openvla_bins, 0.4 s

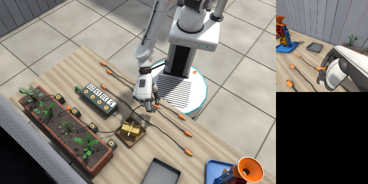R 95 84 1112, 40 70 59, -41 71 -57, 1, tips 24 49 155, 26 78 157, 9 64 89, -14 61 79, -31 59 72. Base. Camera 1086, 1 -55 -83

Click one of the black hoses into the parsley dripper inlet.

89 77 108 114 89 129 0 128 130 127 128 126 127 128 128 128 128 128 128 128 128 128 128 128 128
